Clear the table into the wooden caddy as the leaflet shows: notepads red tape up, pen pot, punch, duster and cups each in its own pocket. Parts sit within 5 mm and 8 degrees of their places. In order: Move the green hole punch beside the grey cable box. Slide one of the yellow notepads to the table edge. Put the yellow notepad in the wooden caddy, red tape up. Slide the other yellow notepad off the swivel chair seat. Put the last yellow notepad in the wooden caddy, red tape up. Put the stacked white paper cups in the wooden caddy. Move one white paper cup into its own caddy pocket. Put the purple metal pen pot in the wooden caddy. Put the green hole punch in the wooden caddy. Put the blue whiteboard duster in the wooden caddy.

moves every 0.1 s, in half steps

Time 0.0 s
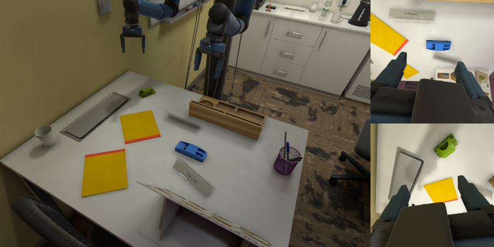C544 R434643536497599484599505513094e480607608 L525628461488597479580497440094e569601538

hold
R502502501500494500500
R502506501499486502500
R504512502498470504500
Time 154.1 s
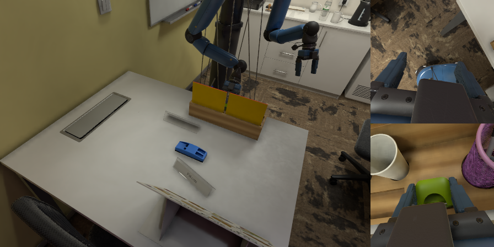C544 R561699495468572439412500547063e514629567 L671661521511593464404500471094e643640611

hold
hold
hold
hold
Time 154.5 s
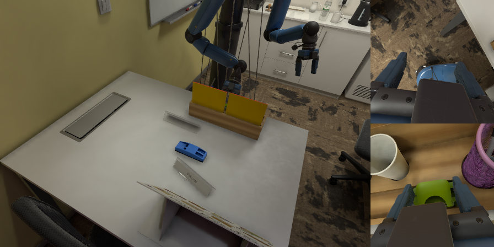C544 R561699495467572438412500547076e515629567 L671661521511593464404500471094e643640611

R500494500505500498500
R499484502512500495500
R501466503521500488500
R506452501528498485500
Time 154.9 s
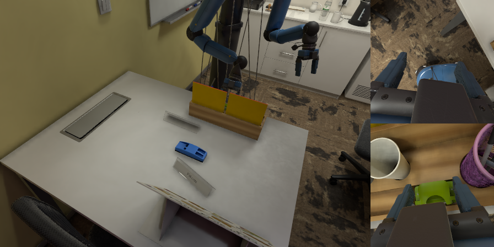C544 R561694495472581448412500547076e517628573 L671661521511593464404500471094e643640611

R530446488522490487500
R558446473517482488500
R580448460513476491500
R593448452508472493500
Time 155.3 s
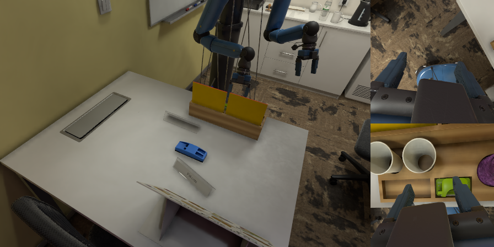C544 R573683490485588455407502536076e527631574 L671661521511593464404500471094e643640611

R589444451503470495500
R574436450500470496500
R555424447497470496500
R536414446494470499500
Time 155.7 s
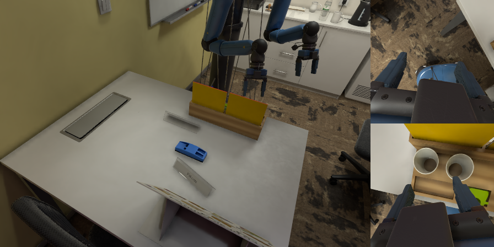C544 R591666477500588453401506510076e538637562 L671661521511593464404500471094e643640611

R517406444490470502500
R502400443488470505500
R494398441487472507500
R489400441486474506500
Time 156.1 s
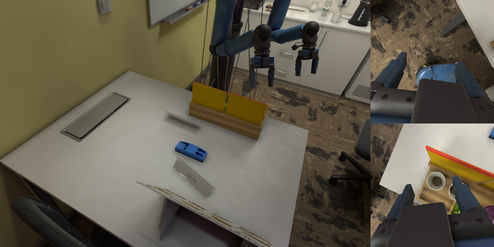C544 R591643464509584447401502487076e549640552 L671661521511593464404500471094e643640611

R483414445487474509500
R477430448490476511500
R469450451493478510500
R462470454496480509500
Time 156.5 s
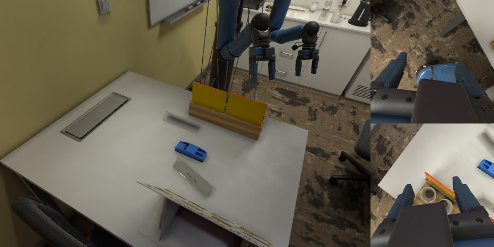C544 R585630452513581443405493469076e557640538 L671661521511593464404500471094e643640611

R454492457497482510500
R448510461499484511500
R439530465502484510500
R433550469505486512500
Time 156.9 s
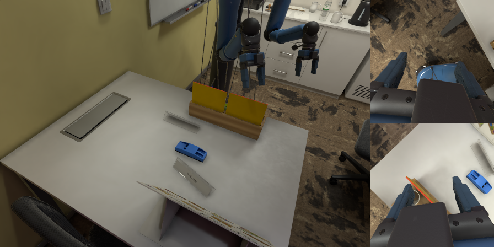C544 R572634444514583446411487456076e556640534 L671661521511593464404500471094e643640611

R425566471508488511500
R421578474510488512500
R419584475510490512500
R419586475510490512500
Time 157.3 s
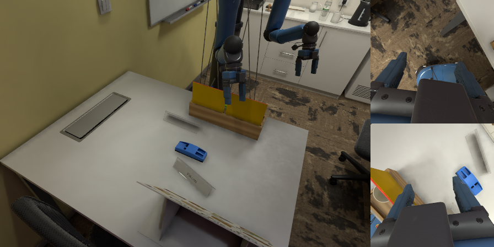C544 R555652438512588453417484447076e553640535 L671661521511593464404500471094e643640611

R417584474513488511500
R418582472513486511500
R415576469515484510500
R411570467517480511500
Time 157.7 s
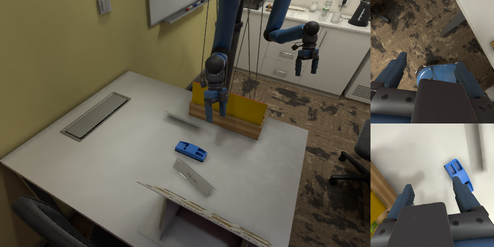C544 R536669431511593465425485435076e549638528 L671661521511593464404500471094e643640611

R408560465518476509500
R406552464521472506500
R409544463522470504500
R415536464521472504500
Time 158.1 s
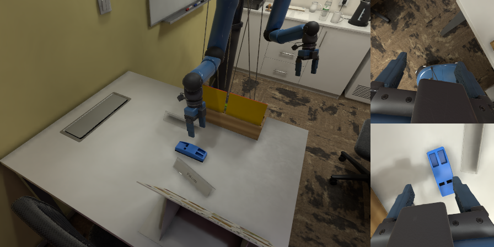C544 R517680425514597481440493420076e539632510 L671661521511593464404500471094e643640611

R436524475517480502500
R462514486511488501500
R486504493504494502500
R496498498
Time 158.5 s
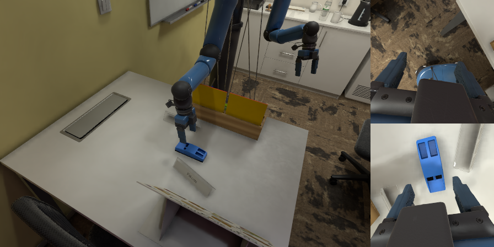C544 R508684421515598491449500414076e532624499 L671661521511593464404500471094e643640611

hold
hold
R502520496500498500504
R504542493500494500500
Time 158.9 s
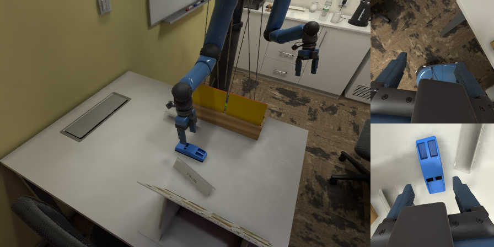C544 R508686421515598491450499414076e532624498 L671661521511593464404500471094e643640611

R508560493502492501500
R510568494502494501500
R509558496
R506544496
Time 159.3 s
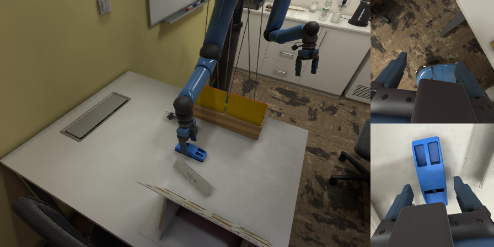C544 R510701419515599493454501411080e532621494 L671661521511593464404500471094e643640611

R504530497
R503518499
R503508499
hold
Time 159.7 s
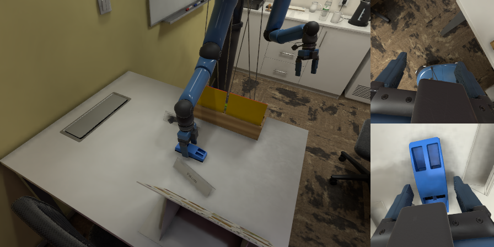C544 R510704419515599492453500412080e531620492 L671661521511593464404500471094e643640611

hold
hold
R499498502500498500460
R499498502500498500460
R500500500500500500460
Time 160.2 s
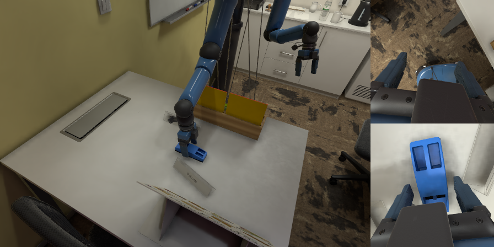C544 R510704419515599493454500411080e531620493 L671661521511593464404500471094e643640611

hold
hold
R500498500500500500460
R500498500500500500460
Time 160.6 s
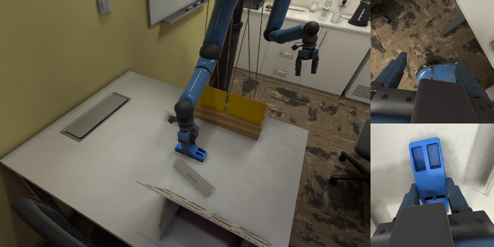C544 R510704419515599493454500411052e531620492 L671661521511593464404500471094e643640611

R500500500498500499490
R500500500498500499490
R499500502500500500490
hold
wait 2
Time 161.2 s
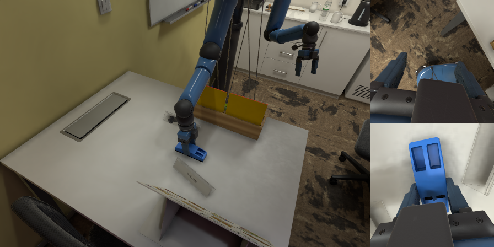C544 R510704419515599492454500411052e531620493 L671661521511593464404500471094e643640611

hold
R500490500
R500478500
R500462500
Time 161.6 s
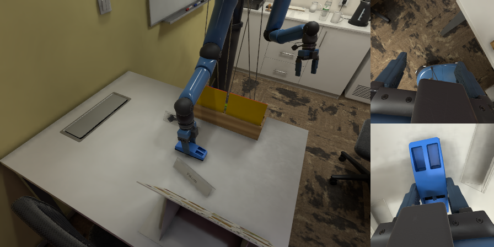C544 R510702419515599492454500411052e532621494 L671661521511593464404500471094e643640611

R504446500
R527432495494498499500
R553424493488496496500
R574420490485494495500
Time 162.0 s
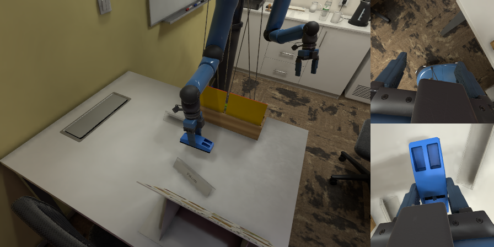C544 R518686417516598486456495411052e536626500 L671661521511593464404500471094e643640611

R585416486483494494500
R589416488483494494500
R589416491483494494500
R587416496480492495500
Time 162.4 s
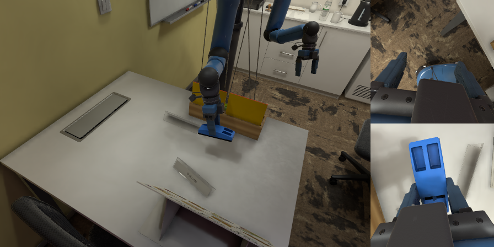C544 R537667415520594474459484410052e543630505 L671661521511593464404500471094e643640611

R583416503481492493500
R581416512481492493500
R579416521481490493500
R576416531484490492500
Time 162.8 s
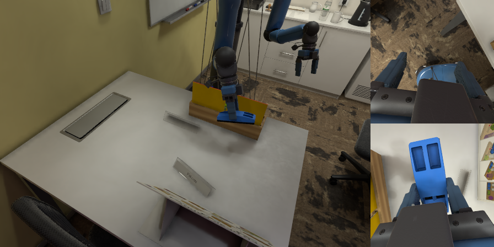C544 R555648419526589462464472411052e549633511 L671661521511593464404500471094e643640611

R574416539484490492500
R569418550484488492500
R565420557484488492500
R563430563486488493500
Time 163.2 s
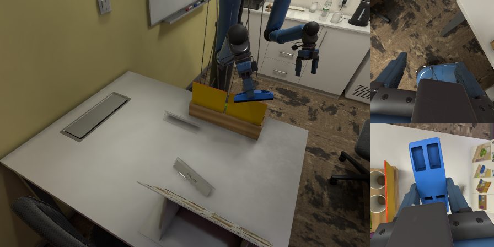C544 R570630430534582453470463412052e552635516 L671661521511593464404500471094e643640611

R562442564488490492500
R558464563495492493500
R556484562499494493500
R554508563504498493500
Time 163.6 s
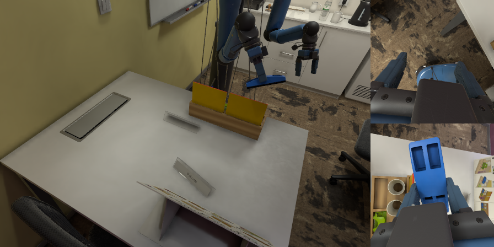C544 R583624445540578452472461412052e555638523 L671661521511593464404500471094e643640611

R551530563509500496500
R547552562514502498500
R546568561517504497500
R541584561521506497500
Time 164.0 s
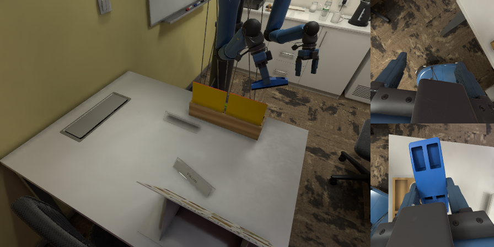C544 R592634457540582459469470410052e555640538 L671661521511593464404500471094e643640611

R539594562524508501500
R535598564523510503500
R529598568522510504500
R521596571523510507500
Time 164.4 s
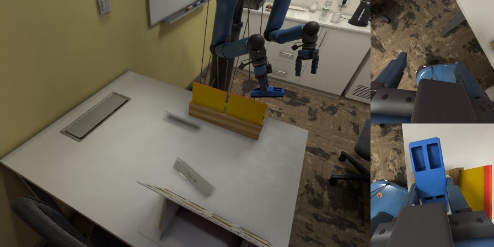C544 R601659473535590473462487408052e550640553 L671661521511593464404500471094e643640611

R514594574521510511500
R509592576520508514500
R504590578519508516500
R499586578519510516500
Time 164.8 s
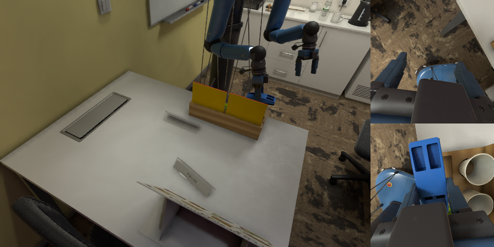C544 R603680490523596485456496410052e543638561 L671661521511593464404500471094e643640611

R497578572517508515500
R498558553512506513500
R497534532507504508500
R499516515
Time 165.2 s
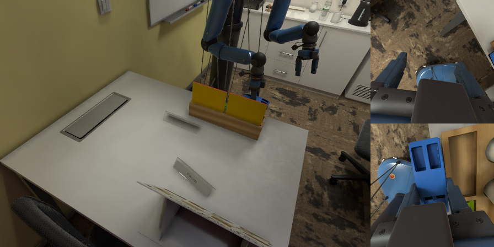C544 R602691500514599492452499412052e538637562 L671661521511593464404500471094e643640611

hold
hold
hold
hold
R495500488
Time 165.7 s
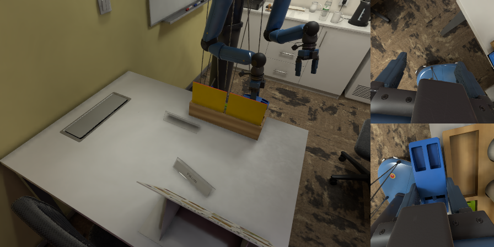C544 R602691500514599492453500412052e538637562 L671661521511593464404500471094e643640611

R487504473
R474510454
R466512438500500500500
R467514437
